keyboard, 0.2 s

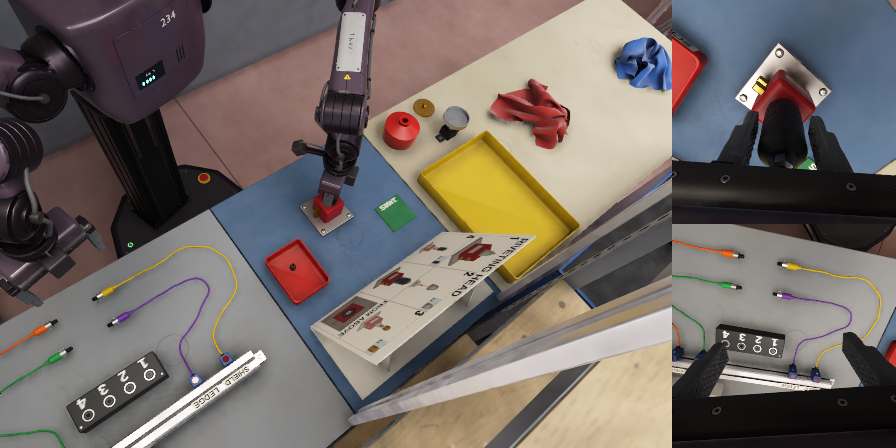R -330 762 256, 0 100 0, 60 0 80, 110. L 117 954 540, 0 100 0, 29 0 96, 48. Base. Camera 1061, 12 90 43, 99 -13 0

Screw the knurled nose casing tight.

L> x40
